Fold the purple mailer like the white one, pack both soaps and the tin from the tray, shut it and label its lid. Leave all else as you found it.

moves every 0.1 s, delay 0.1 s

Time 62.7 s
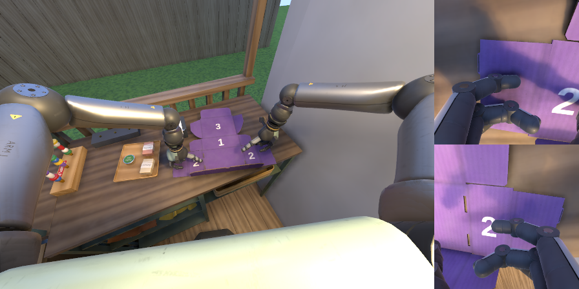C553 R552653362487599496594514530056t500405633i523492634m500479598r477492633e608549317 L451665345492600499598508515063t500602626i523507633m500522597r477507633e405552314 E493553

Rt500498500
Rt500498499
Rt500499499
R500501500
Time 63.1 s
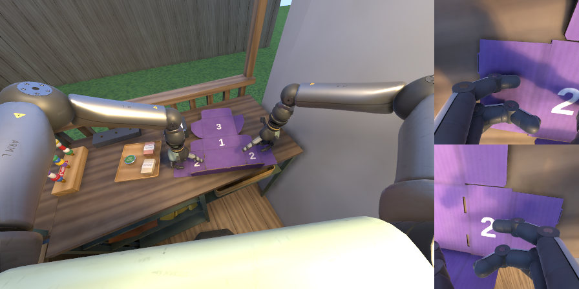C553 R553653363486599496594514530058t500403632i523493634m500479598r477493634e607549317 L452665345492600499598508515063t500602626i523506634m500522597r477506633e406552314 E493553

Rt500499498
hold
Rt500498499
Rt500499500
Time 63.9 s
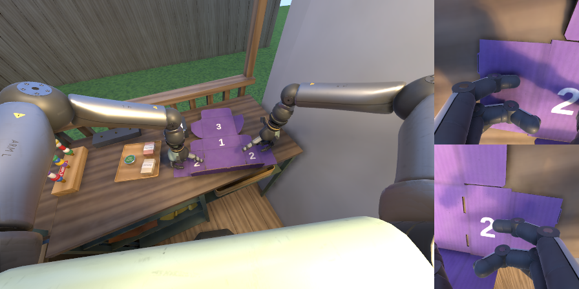C553 R553653363486599496594514530059t500402631i523493634m500479598r477493634e607549317 L452665345492600499599508515063t500602627i523506634m500522597r477506634e406552314 E493553

Rt500501500 L498511499499500505500t500495505i500502499r500502500
Rt500499499 L499511498t500491508i500504500r500503500
Lt500489510i500505500r500503501
Lt500488511i500504501r500503502
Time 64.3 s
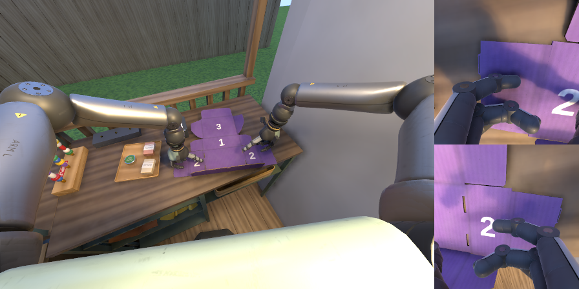C553 R553653363486599496594514530058t500403631i523493634m500479598r477493634e607549317 L451665345492600499598508515063t500602627i523508633m500522597r477508633e406552315 E493553

Rt500499499 L499511498499500504500t500486512i500501503r500501503
Lt500481515i500497504r500498505
Rt500499500 L498511497
hold
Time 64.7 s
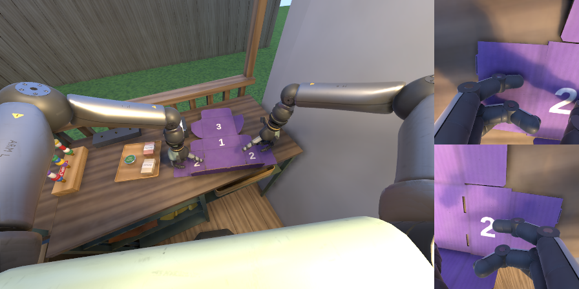C553 R553653363486599496594514530059t500402630i523493634m500479598r477493634e607549317 L452664346494600500599506515059t500598631i523510635m500522597r477510634e405552315 E493553

hold
Rt500501501
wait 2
Rt500501500
Rt500501500i500494493r500494493
Ri500488489r500488489
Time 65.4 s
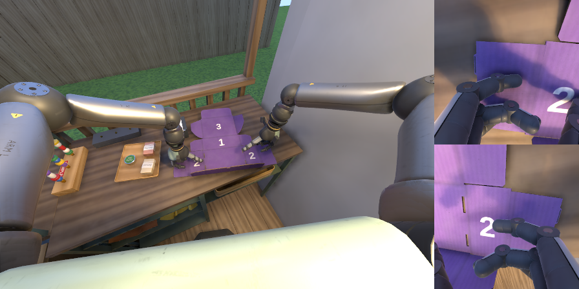C553 R553653363486599496594514530059t500402631i523493634m500479598r477493634e607549317 L452664346494600500599506515058t500597632i523509635m500522597r477510635e405552314 E493553

Rt500499499i500488489r500488489
Ri500491490r500491490
Rt500499500i500495492r500495492
Rt500499500i500497493r500497493
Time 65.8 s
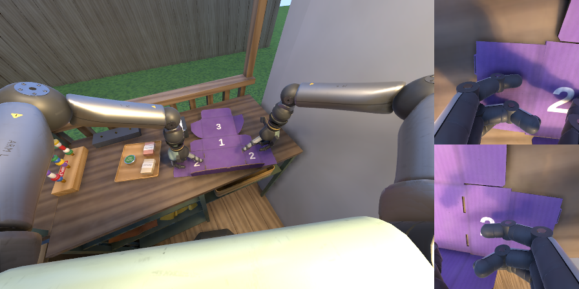C553 R553653363486599496594514530059t500402630i523481623m500479598r477481623e607549317 L452664346494600500599506515058t500597632i523509635m500522597r477510635e405552314 E493553

Ri500498494r500498494
Rt500501501i500499494r500499494
Rt500502501i500499494r500499494
Ri500499494r500499494
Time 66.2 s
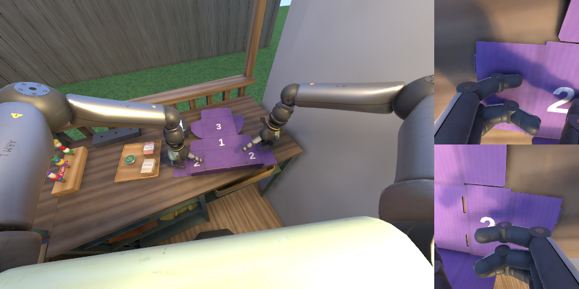C553 R553653363486599496594514530060t500401630i523478614m500479598r477478614e607549317 L452664346494600500599506515058t500597632i523509635m500522597r477510635e405552314 E493553

Rt500502501i500500494r500499494
Rt500503501i500500494r500500494
Rt500502501i500500494r500500494
Ri500500495r500500495
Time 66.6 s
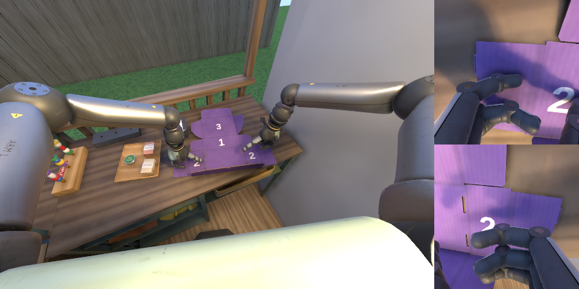C553 R553653363486599496594514530056t500404632i523477607m500479598r477477607e607549317 L452664346494600500599506515058t500597632i523509635m500522597r477510635e405552314 E493553

Ri500501495r500501495
R498501500i500501495r500501495
R497500500i500501495r500501495
hold
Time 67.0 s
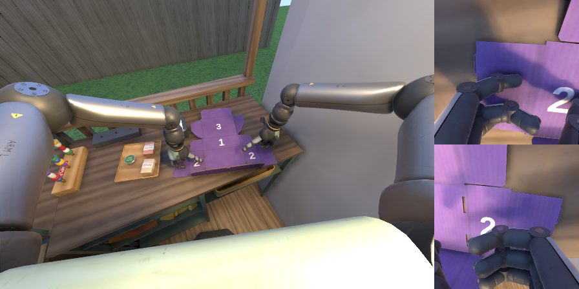C553 R553653363486599496594514530055t500405633i523478599m500479598r477478599e607549317 L452664346494600500599506515058t500597632i523509635m500522597r477510635e405552314 E493553

Rr500500499
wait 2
R513496513504505496500
R527491525508510493500
R531490530509512493500
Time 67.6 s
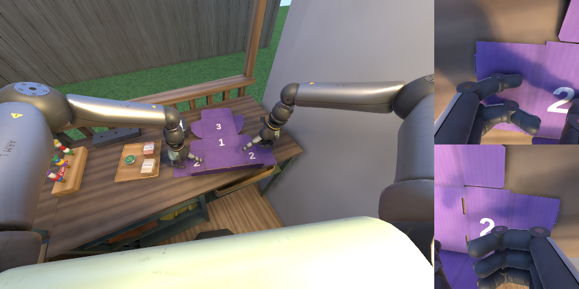C553 R555652365489599498595511528055t500405633i523479597m500479598r477478598e607549317 L452664346494600499599506515058t500597632i523509635m500522597r477510635e405552314 E493553

R529494531509512495500
R524500537508512499500
R518507541507511503500
R515511543507511504500
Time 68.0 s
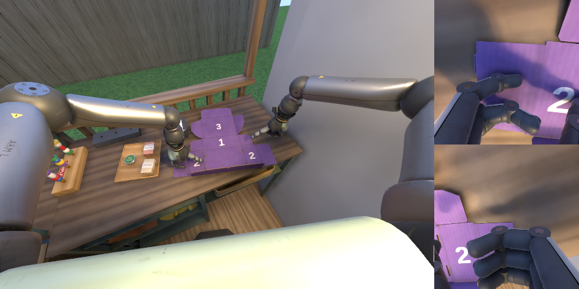C553 R568650380496599512599503510055t500405633i523479597m500479598r477478598e609548316 L452664346494600500599506515058t500597632i523509635m500522597r477510635e405552314 E493553

R513512543507511505500
R506513542506510505500
R497516540506510506500
R486520537506509506500
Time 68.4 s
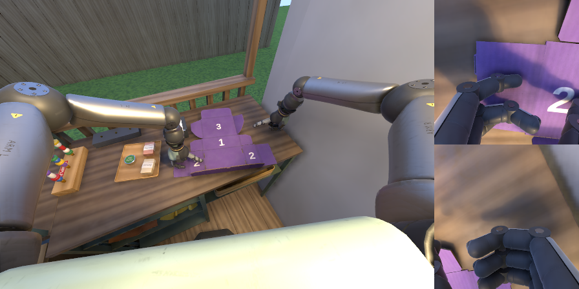C553 R573655399491597522599510494055t500405633i523479597m500479598r477478598e603554320 L452664346494600500599506515058t500597632i523509635m500522597r477510635e405552314 E493553

R478523533505507505500
R475524527505506505500
R475523520504505504500
R477519510
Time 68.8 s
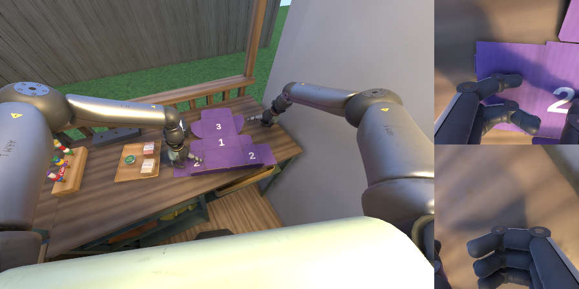C553 R565664414486594530597519484055t500405633i523479597m500479598r477478598e592564326 L452664345494600499599506515058t500597632i523509635m500522597r477510635e405552314 E493553

R476514501
R475508496
R472503495
R473502495
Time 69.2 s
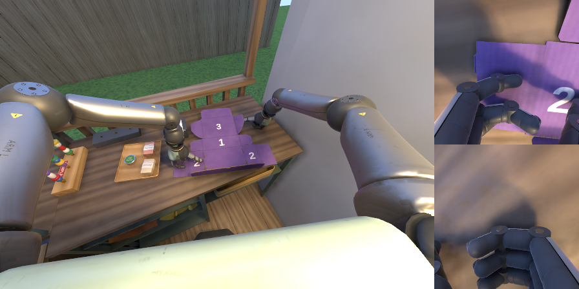C553 R555669416485593532596521482055t500405633i523479597m500479598r477478597e585569328 L452664345494600499599506515058t500597631i523509635m500522597r477510635e405552314 E493553

R475502496
R477501497r500501501
R478500496
R484493494499499500500r500502501
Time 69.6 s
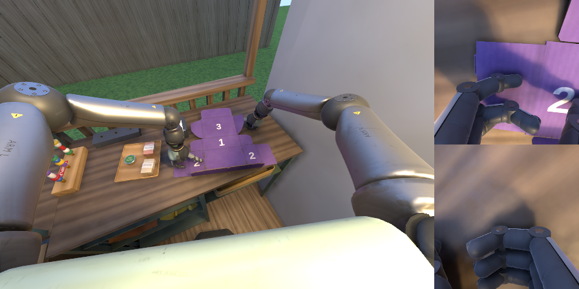C553 R545669414485594532596521482055t500405633i523479597m500479598r477478597e582569330 L452664346494600499599506515058t500597631i523509635m500522597r477510635e405552314 E493553

R492484491498498499500r500501501
R496477488496495499500
R499473486494493498500
R500470485492490497500r500499499
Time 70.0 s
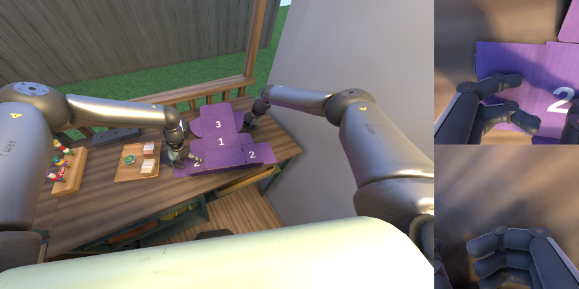C553 R541663411485595529597520485054t500407634i523479597m500479598r477479598e583564330 L452664345494600499599506515058t500597632i523509635m500522597r477510635e405552314 E493553

R501470484490488496500t500498498
R501481489493491498500t500497498
hold
Rt500497498
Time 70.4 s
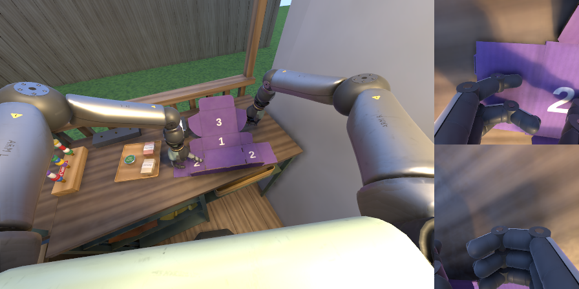C553 R542652405485598516599516497055t500406633i523479597m500479598r477479597e583556330 L452664345494600499599506515058t500597631i523509635m500522597r477510635e405552314 E493553

R499500500t500499499
R499499498499499499500t500501500
R500491490495494499500t500502501
R501483480491489499500t500503501
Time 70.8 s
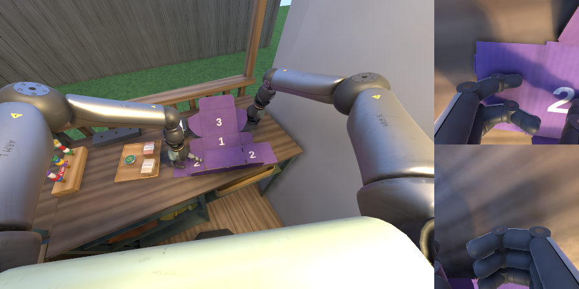C553 R542652404485598515599515497056t500405632i523479597m500479598r477478597e583555330 L452664345494600499599506515058t500597631i523509635m500522597r477510635e405552314 E493553

R503480473490486498500t500503502
R505482469492485498500t500503502
R508488465495486499500t500502502e520479491
R510494461498487500500t500502502
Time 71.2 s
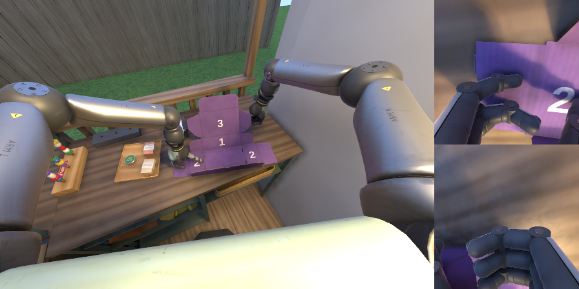C553 R544643393486599499598514514052t500408634i523479597m500479598r477478597e584549330 L453664345494600499599506515058t500597631i523509635m500522597r477510635e405552314 E493553

R510504459500491500500t500501502
R508514459500496500500
R506520462499498500500t500500501
R505522466499498500500t500499499
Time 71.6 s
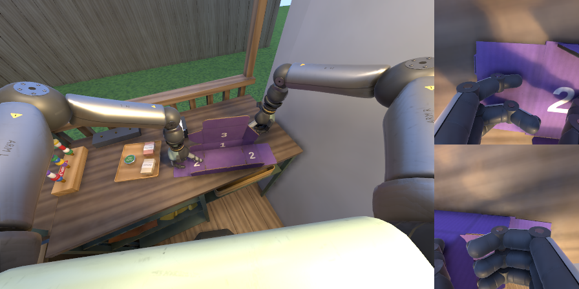C553 R548644376486599497595514527052t500408635i523479597m500479598r477478597e598545323 L452664346494600499599506515058t500597631i523509635m500522597r477510635e405552314 E493553

R504521472t500497496
R503519477t500494493
R502512487t500493492
Rt500496495
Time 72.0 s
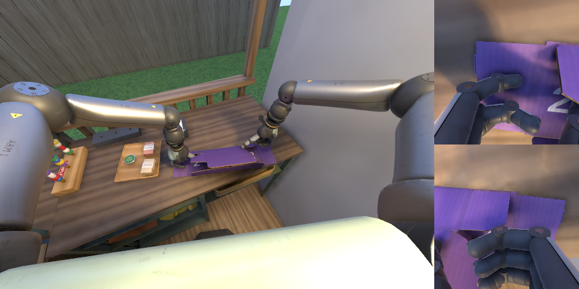C553 R550652363486599496595515528055t500406633i523479597m500479598r477478597e606549318 L452664346494600499599506515058t500597631i523509635m500522597r477510635e405552314 E493553

Rt500503502
Rt500510508
Rt500510510i500501507r500501507
R499502499i500506511r500506511
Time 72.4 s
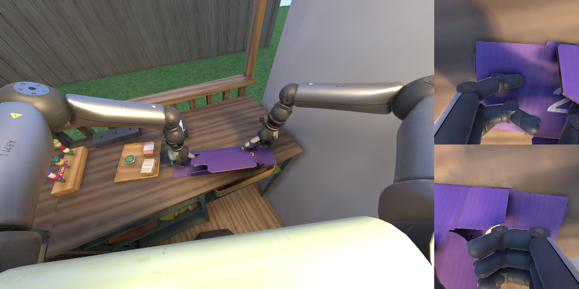C553 R551653362486599496595515527058t500403629i523479597m500479598r477478597e607550317 L452664346494600499599506515058t500597631i523509635m500522597r477510635e405552314 E493553

Rt500510509i500506512r500506512
Rt500515510i500506510r500506510
Rt500517511i500503508r500503508
Rt500512507i500502506r500502506
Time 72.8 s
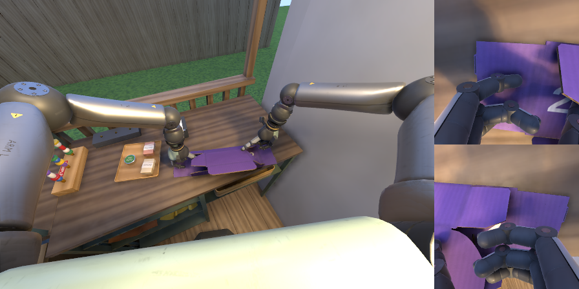C553 R550652362484599495595516528054t500406635i523484609m500479598r477484609e607550317 L452664346494600499599506515058t500597631i523509635m500522597r477510635e405552314 E493553

R501504500501499497500t500506503i500501506r500501506
Rt500499499i500501506r500501506
Rt500496495i500501505r500502505
Rt500495494i500502505r500502505
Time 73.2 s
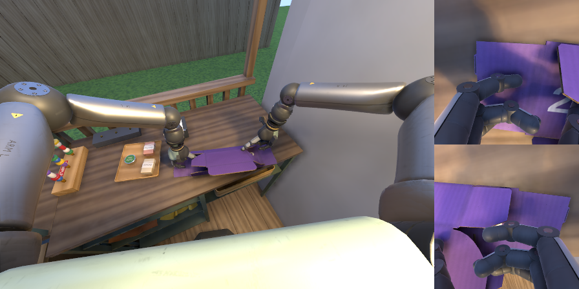C553 R550652362485599496595516528054t500407634i523486617m500479598r477486617e607550317 L453664346494600499599506515058t500597631i523509635m500522597r477510635e405552315 E493553

Rt500495494i500502505r500502505
Rt500500498i500502505r500502505
Rt500506504i500502505r500502505
Rt500513510i500502505r500502505
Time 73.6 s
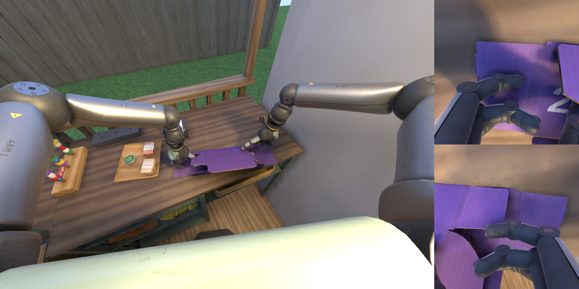C553 R551653362486599496595515528059t500402628i523488623m500479598r477488623e607550317 L452664346494600499599506515058t500597631i523509635m500522597r477510635e405552314 E493553

Rt500510510i500502505r500502505
Ri500502505r500502505
Rt500512510i500502505r500502505
Rt500518511i500503505r500503505
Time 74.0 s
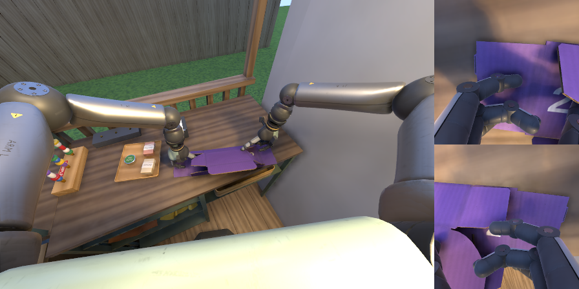C553 R551652362485599496595515528056t500405633i523490630m500479598r477490630e607550317 L452664346494600500599506515058t500597631i523509635m500522597r477510635e405552314 E493553

Rt500515509i500502503r500502503
Rt500505503
Rt500493495
Rt500487490
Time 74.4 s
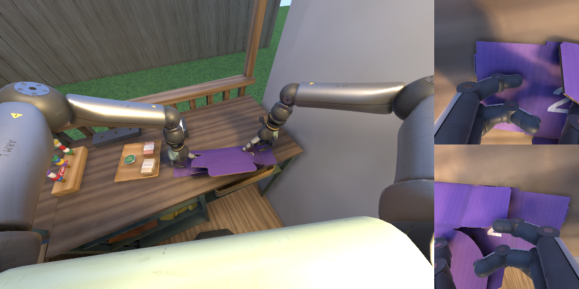C553 R550652362485599496595516528049t500411638i523493634m500479598r477493634e607550317 L453664346494600500599506515058t500597631i523509635m500522597r477510635e405552315 E493553

Rt500485487
Rt500487487
hold
R498501500t500495494
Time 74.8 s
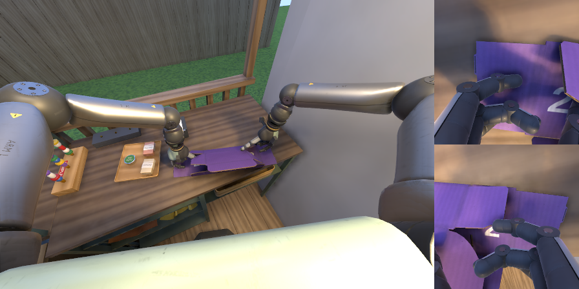C553 R551653362486599496595515528064t500397626i523493634m500479598r477493634e607550317 L452664346494600499599506515058t500597631i523509635m500522597r477510635e405552314 E493553

Rt500502502
Rt500511510
hold
Rt500513511
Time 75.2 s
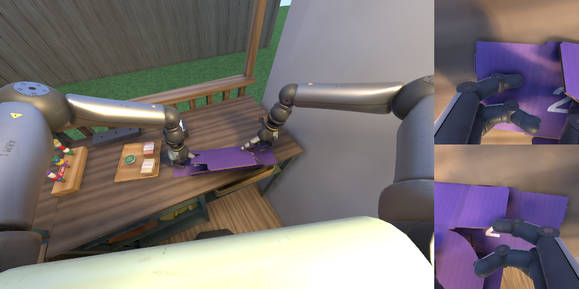C553 R551653362486599496595514528064t500397626i523493634m500479598r477493634e607550318 L452664346494600499599506515058t500597631i523509635m500522597r477510635e405552314 E493553

Rt500515511
Rt500515511
Rt500514510
hold
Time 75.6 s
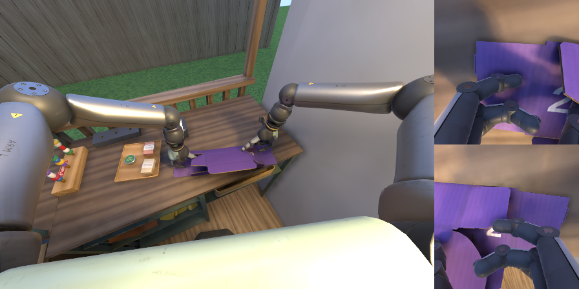C553 R550653362486599496595515528054t500407634i523493634m500479598r477493634e607550318 L452664346494600499599506515058t500597631i523509635m500522597r477510635e405552314 E493553

Rt500505504
Rt500497498
Rt500487489
Rt500486488
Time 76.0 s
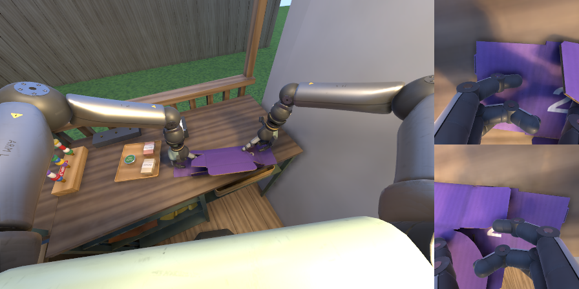C553 R550652362485599496595515528051t500409637i523493634m500479598r477493634e607550318 L452664346494600499599506515058t500597631i523509635m500522597r477510635e405552314 E493553

Rt500487487
Rt500491491
Rt500494494
Rt500498497
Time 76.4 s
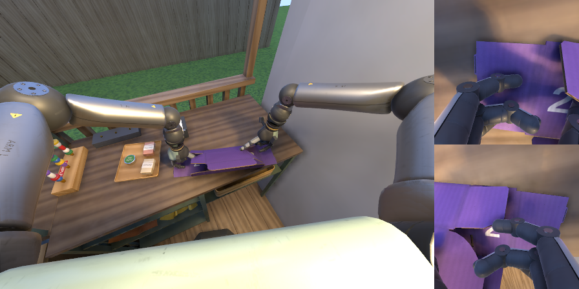C553 R551653362486599496595514528066t500395624i523493634m500479598r477493634e607550318 L452664346494600499599506515058t500597631i523509635m500522597r477510635e405552314 E493553

Rt500508508
Rt500516515
Rt500514513
Rt500517514
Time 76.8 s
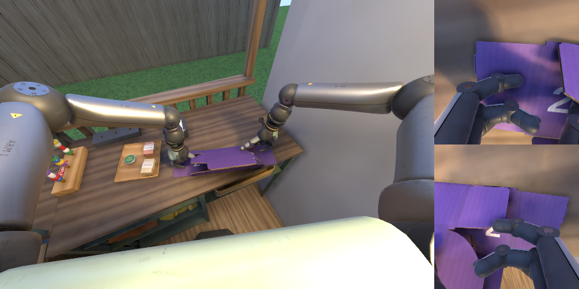C553 R551653362486599496595514528064t500397626i523493634m500479598r477493634e607550318 L452664346494600499599506515058t500597631i523509635m500522597r477510635e405552314 E493553

Rt500520513
R500499504500501498500t500517511
R500486517501503495500t500509506
R498477530502504493500t500498499
